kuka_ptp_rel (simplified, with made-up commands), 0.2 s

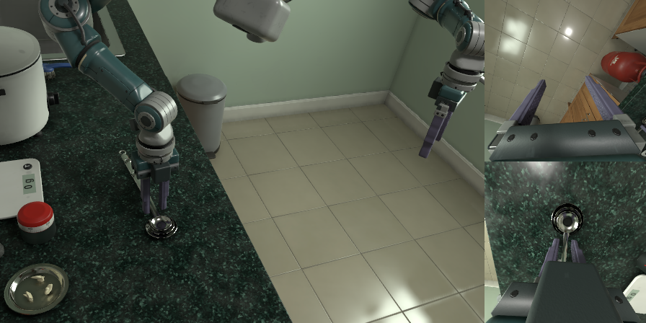R joints 41 56 -79 96 -122 63 -141, 277 -263 32, 0 0 -100, 11 -99 0, 23. L joints 58 52 -58 84 70 -90 -122, 390 297 189, 6 -1 -100, 52 -85 4, 80. Torso joints 686. Camera 932 -430 720, -68 37 -63, 37 92 13

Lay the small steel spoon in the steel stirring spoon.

R: PTP_REL {A1 0.31, A2 0.52, A3 0.14, A4 0.97, A5 0.20, A6 0.57, A7 0.25}
